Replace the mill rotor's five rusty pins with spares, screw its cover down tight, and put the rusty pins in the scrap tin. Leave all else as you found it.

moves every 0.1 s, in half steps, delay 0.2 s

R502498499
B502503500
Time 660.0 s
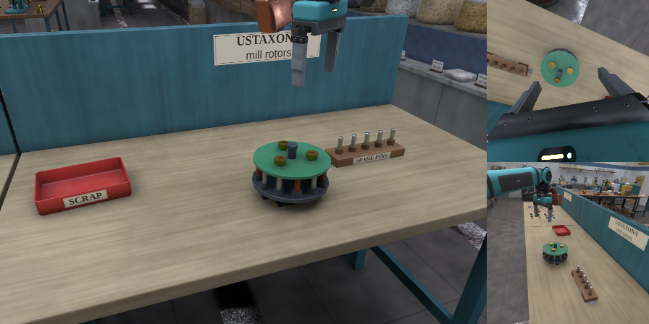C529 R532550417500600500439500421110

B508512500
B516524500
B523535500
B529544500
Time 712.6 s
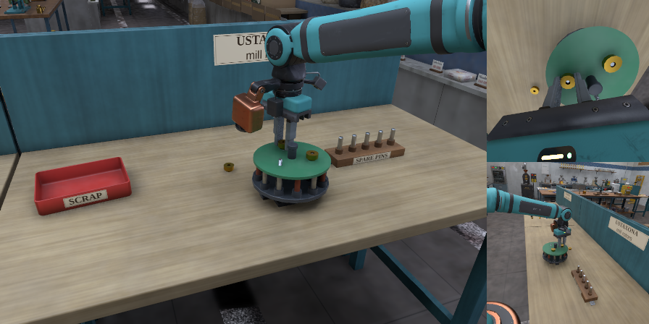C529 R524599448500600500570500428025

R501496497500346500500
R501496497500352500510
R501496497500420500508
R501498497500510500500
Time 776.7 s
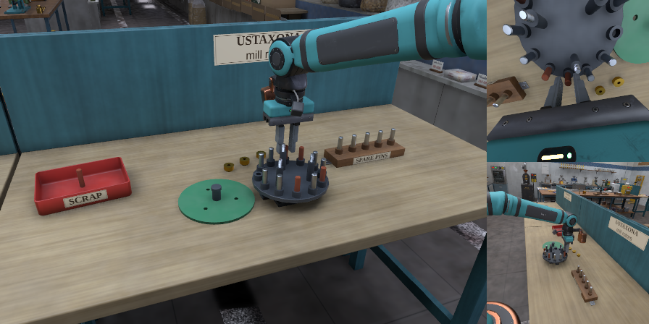C529 R526607456499600500405499468021

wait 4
R498498496
hold
hold
R500498496
hold
hold
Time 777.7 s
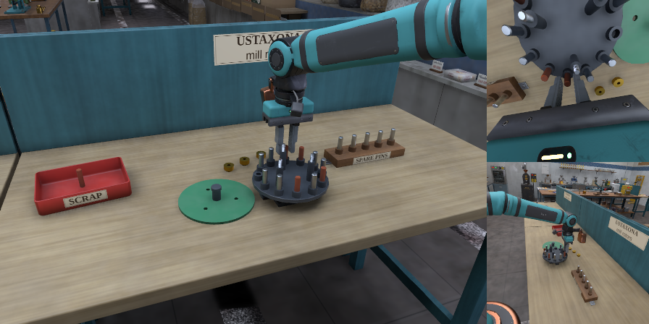C529 R526607456500600500405499468021

R501498497500500500478
hold
hold
hold
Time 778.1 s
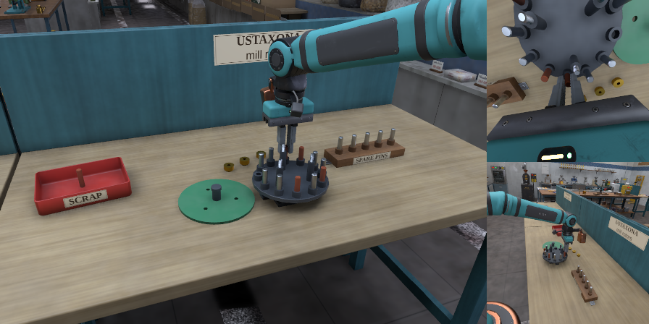C529 R526607456500600500405500468011

R499482498
R499452498500498500500
R482418496500496500500
R455390491500492500500
R415392483500488500500
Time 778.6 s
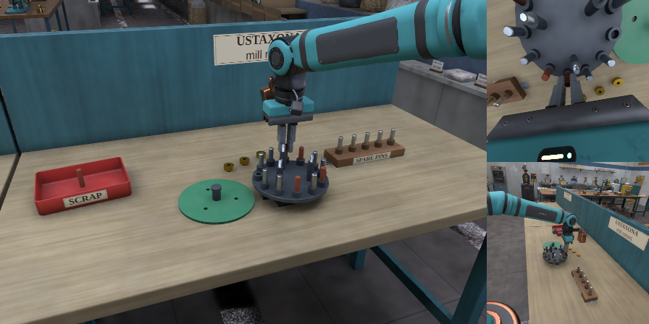C529 R526606456500600500405500468010

R374416476500486500500
R340454471500484500500
R320488468500484500500
R313514467500482500500
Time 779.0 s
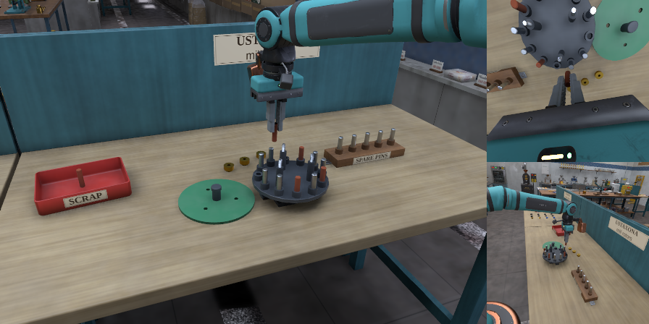C529 R516591454500600500407500463010

R312526465501484502500
R312532465501484502500
R314534464499484503500
R314536464499484503500
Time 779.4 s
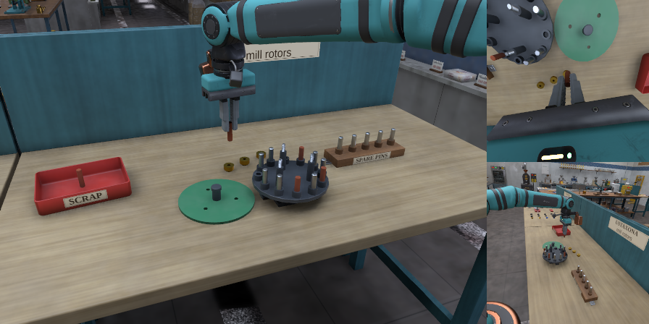C529 R492590450501600500410501456010

R313538467499482503500
R313538467501482502500
R313536467500482500500
R313538467500484500500
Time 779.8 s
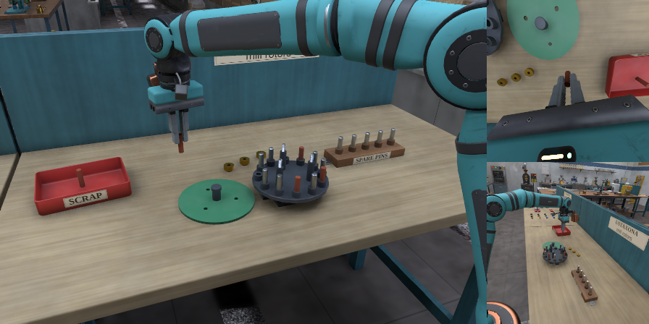C529 R460596445500600500415500448010

R316540468498484501500
R332542469499486503500
R357540474499488503500
R396542481501490502500
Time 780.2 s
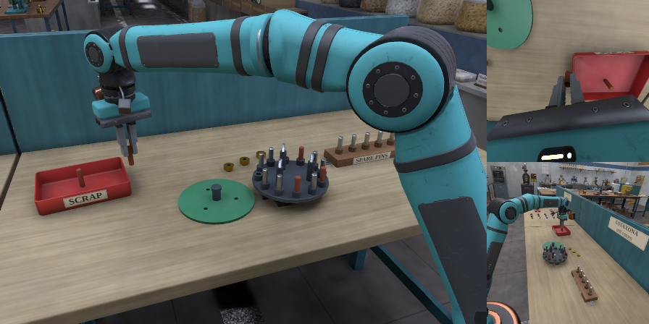C529 R435601441501600500419501441010

R438546489
R473552496
R493550499
R500540500
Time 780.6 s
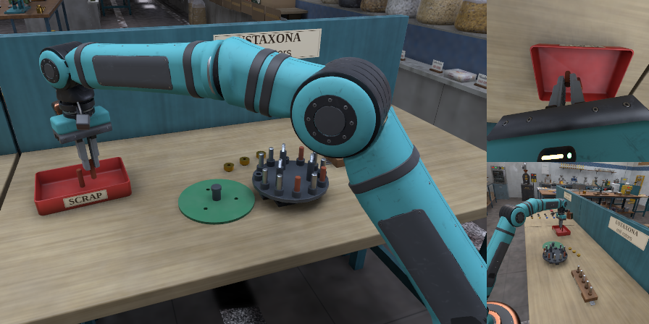C529 R412609437501600500424501435010

hold
hold
R503500501
hold
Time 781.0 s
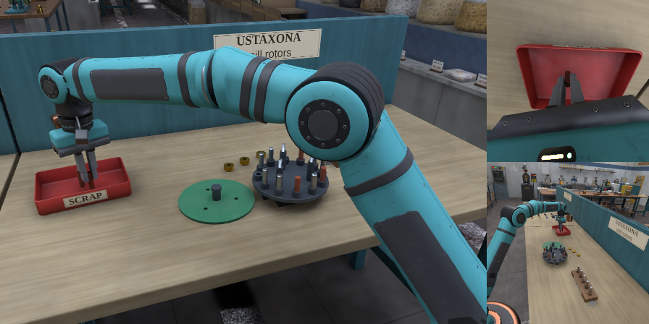C529 R410616436500600500424500435010

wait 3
R504496503
hold
hold
R503496501500500500512
hold
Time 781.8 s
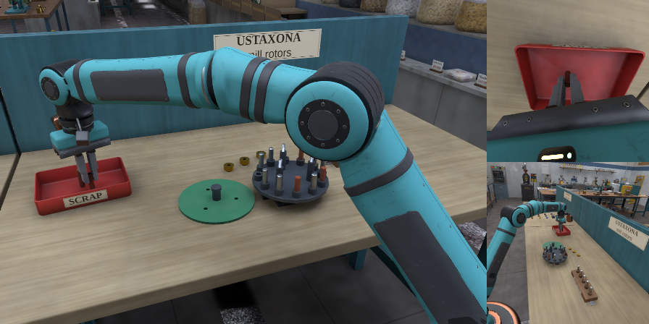C529 R410616437500600500424500435010

hold
hold
R504484500
R504460500
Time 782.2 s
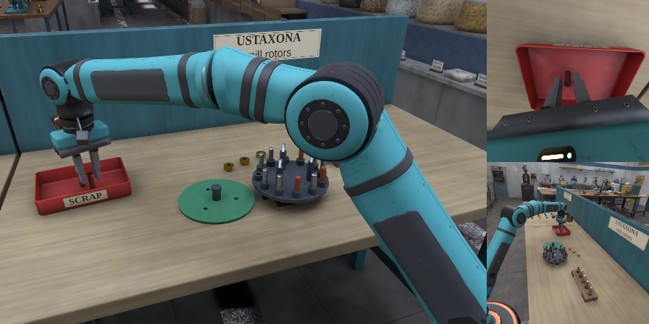C529 R411616437500600500424500435022

R523436497
R555424493
R596428485498498501500
R635440479
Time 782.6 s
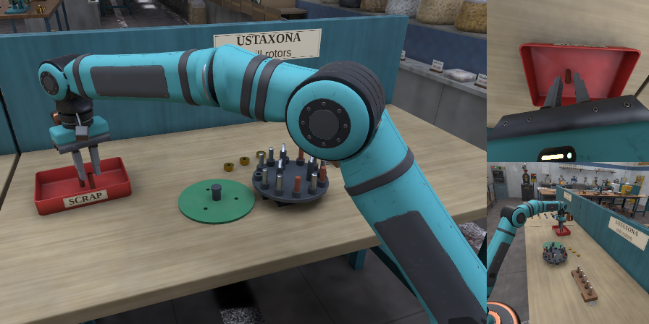C529 R411612437500600500424501435022

R663456476498496501500
R677470473
R683480472500496500500
R683486472
